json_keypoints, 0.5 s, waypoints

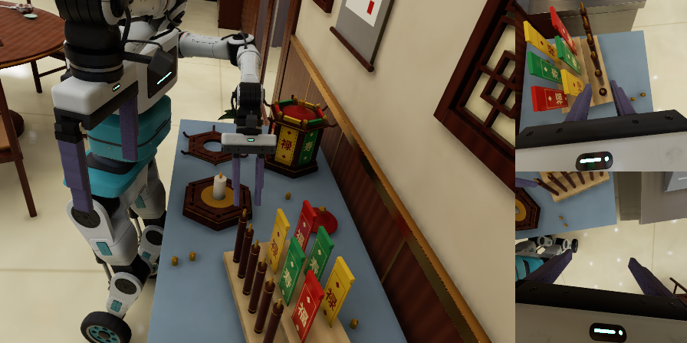R 285 -542 470, 0 0 -100, 0 -100 0, 128. L 475 -261 252, 19 -46 -87, -93 -37 -1, 42. Base. Camera 551 -958 834, -7 82 -57, 97 19 15
{"right": {"points": [285.2, -541.4, 590.4, 285.0, -467.6, 470.3, 285.2, -615.6, 470.5]}, "left": {"points": [451.9, -205.9, 356.2, 445.6, -272.8, 252.0, 503.6, -249.7, 252.4]}, "base": [0.0, 0.0, 0.000]}

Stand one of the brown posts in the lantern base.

{"right": {"points": [285.1, -541.3, 590.4, 285.0, -467.5, 470.3, 285.2, -615.5, 470.5]}, "left": {"points": [452.1, -205.2, 273.9, 445.9, -273.0, 170.3, 503.7, -249.4, 170.2]}, "base": [-0.1, 0.0, 0.000]}
